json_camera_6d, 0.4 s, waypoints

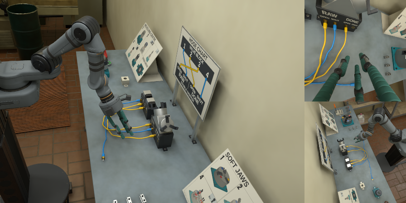R -125 156 1230, 40 83 38, 80 -12 -59, 38. Base. Camera 1025, 11 -77 -63
{"arm": {"position": [-0.125, 0.156, 1.230], "rotation": [0.443, -0.538, 0.717, 0.801, -0.120, -0.586], "gripper": 0.038}, "base": [0.000, 0.000, 0.000]}

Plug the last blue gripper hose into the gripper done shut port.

{"arm": {"position": [-0.176, 0.172, 1.215], "rotation": [0.790, -0.314, 0.527, 0.548, -0.025, -0.836], "gripper": 0.038}, "base": [0.000, 0.000, 0.000]}
